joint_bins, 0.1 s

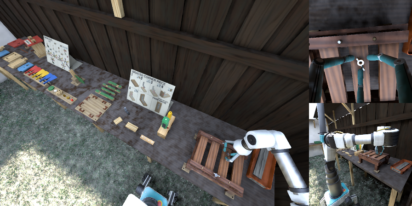R joints 102 59 -85 94 -87 98 -20, 554 -286 140, 0 0 -100, -56 -83 0, 37, tips 0 -24 199, 22 13 200, -21 12 199. Torso joints 245. Base. Camera 160 27 987, 49 29 -82, 50 -87 -1

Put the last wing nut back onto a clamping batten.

128 128 128 128 128 128 128 28 128 130 128 136 132 127 130 127 128 128 128 128 128
